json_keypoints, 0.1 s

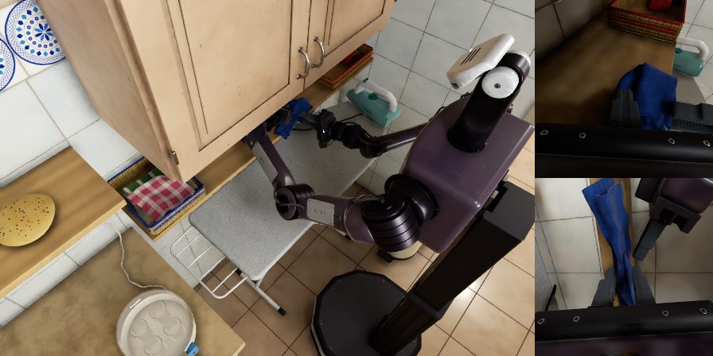R 582 -128 1145, 98 7 -17, 17 1 98, 22. L 659 -114 1162, 26 -84 -47, -96 -30 0, 0. Base. Camera -4 674 2140, 41 -42 -81, -73 -68 -2
{"right": {"points": [464.4, -135.9, 1165.7, 578.6, -127.7, 1124.3, 585.9, -127.4, 1165.7]}, "left": {"points": [627.2, -12.8, 1218.8, 649.1, -116.9, 1162.3, 668.2, -111.0, 1162.4]}, "base": [0.0, 0.0, 0.000]}

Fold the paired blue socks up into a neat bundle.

{"right": {"points": [465.5, -135.9, 1171.8, 580.1, -127.6, 1132.3, 586.6, -127.4, 1169.7]}, "left": {"points": [626.7, -13.5, 1212.8, 648.7, -117.5, 1156.2, 668.0, -111.5, 1156.3]}, "base": [0.0, -0.1, 0.000]}
